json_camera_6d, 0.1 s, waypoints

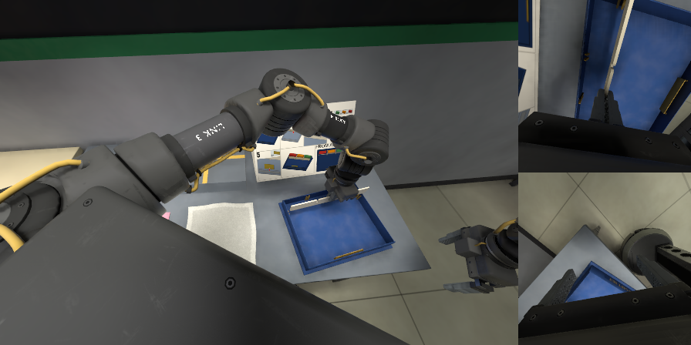R 488 233 471, 0 58 81, -42 74 -53, 110. L 260 89 661, 0 59 81, 25 78 -57, 3. Base. Head 25 54. Camera 683, 0 -58 -81
{"right": {"position": [0.488, 0.233, 0.471], "rotation": [0.907, 0.343, -0.244, -0.421, 0.736, -0.530], "gripper": 0.110}, "left": {"position": [0.260, 0.089, 0.661], "rotation": [0.969, -0.201, 0.141, 0.246, 0.785, -0.569], "gripper": 0.003}, "base": [0.000, 0.000, 0.000], "head": [0.436, 0.946]}

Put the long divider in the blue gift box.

{"right": {"position": [0.488, 0.233, 0.471], "rotation": [0.907, 0.343, -0.244, -0.421, 0.737, -0.530], "gripper": 0.110}, "left": {"position": [0.260, 0.092, 0.667], "rotation": [0.969, -0.203, 0.139, 0.246, 0.786, -0.568], "gripper": 0.000}, "base": [0.000, 0.000, 0.000], "head": [0.430, 0.946]}
